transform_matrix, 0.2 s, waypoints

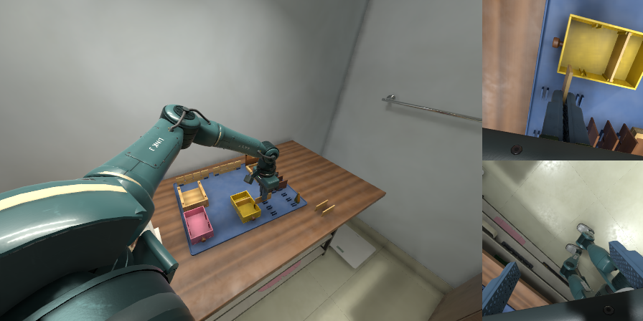R 370 -278 420, -1 -1 -100, -76 -65 1, 110. L 541 312 109, 0 0 -100, 40 91 0, 3. Base. Head 40 34. Camera 97 57 623, 63 53 -56, 64 -77 0
right matrix: 0.645 -0.764 -0.007 0.370 -0.764 -0.645 -0.006 -0.278 0.000 0.009 -1.000 0.420; gripper: 0.110
left matrix: -0.915 0.404 0.003 0.541 0.404 0.915 -0.001 0.312 -0.004 0.000 -1.000 0.109; gripper: 0.003
base: 0.000 0.000 0.000
head: 0.699 0.593

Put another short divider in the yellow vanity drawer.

right matrix: 0.646 -0.764 -0.006 0.370 -0.764 -0.645 -0.007 -0.278 0.001 0.009 -1.000 0.420
left matrix: -0.915 0.404 -0.004 0.513 0.404 0.915 -0.001 0.349 0.003 -0.002 -1.000 0.110; gripper: 0.000
